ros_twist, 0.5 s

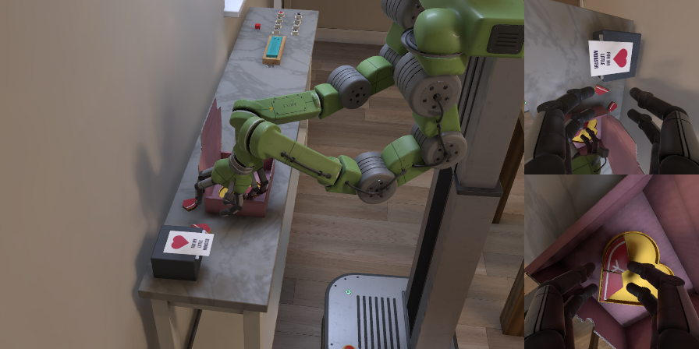R 494 36 32, 2 2 -100, 78 -62 0, 45, tips 18 -30 147, 18 30 146, -18 30 147, -18 -30 147. L 547 258 184, 47 -12 -87, 88 0 47, 49, tips 18 33 147, 18 -32 147, -18 -33 147, -18 33 147. Base. Camera 321 1313 1154, 8 -77 -64, -100 -10 0

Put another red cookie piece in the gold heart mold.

right_twist: {linear: {x: -0.003, y: -0.030, z: 0.109}, angular: {x: 0.00, y: 0.01, z: -0.31}}
right_gripper: {position: 0.056}
right_thumb: {thumb_x: 0.000, thumb_y: -0.012, thumb_z: 0.000}
right_index: {index_x: 0.000, index_y: 0.012, index_z: 0.000}
right_middle: {middle_x: 0.000, middle_y: 0.012, middle_z: 0.000}
right_ring: {ring_x: 0.000, ring_y: -0.013, ring_z: 0.000}
left_twist: {linear: {x: 0.000, y: 0.000, z: 0.000}, angular: {x: 0.00, y: 0.00, z: 0.00}}
left_gripper: {position: 0.050}
left_thumb: {thumb_x: 0.000, thumb_y: 0.000, thumb_z: 0.000}
left_index: {index_x: 0.000, index_y: 0.000, index_z: 0.000}
left_middle: {middle_x: 0.000, middle_y: 0.000, middle_z: 0.000}
left_ring: {ring_x: 0.000, ring_y: 0.000, ring_z: 0.000}
cmd_vel: {linear: {x: 0.000, y: 0.000}, angular: {z: 0.000}}
